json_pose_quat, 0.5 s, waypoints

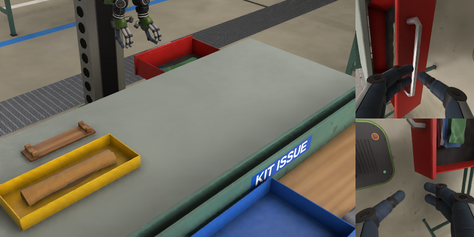R 215 -92 802, 37 -2 -93, 93 -3 37, 33, tips 0 -26 145, 12 24 146, -12 24 146. L 219 127 766, 76 -3 -64, -64 3 -76, 7, tips 0 13 145, 12 -11 147, -12 -12 146. Base. Camera 1860 -1442 1724, -57 61 -54, 72 69 2
{"right": {"position": [0.215, -0.092, 0.802], "rotation": [0.139, 0.707, 0.681, 0.130], "gripper": 0.033, "thumb": [0.000, -0.026, 0.145], "index": [0.012, 0.024, 0.146], "middle": [-0.012, 0.024, 0.146]}, "left": {"position": [0.219, 0.127, 0.766], "rotation": [0.293, -0.626, 0.656, -0.303], "gripper": 0.007, "thumb": [0.000, 0.013, 0.145], "index": [0.012, -0.011, 0.147], "middle": [-0.012, -0.012, 0.146]}, "base": [0.000, 0.000, 0.000]}

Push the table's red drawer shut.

{"right": {"middle": [-0.012, 0.025, 0.147]}, "left": {"position": [0.223, 0.129, 0.754], "rotation": [0.333, -0.607, 0.632, -0.348], "gripper": 0.000, "thumb": [0.000, 0.010, 0.145], "index": [0.012, -0.007, 0.146], "middle": [-0.012, -0.008, 0.146]}, "base": [0.001, 0.000, 0.000]}
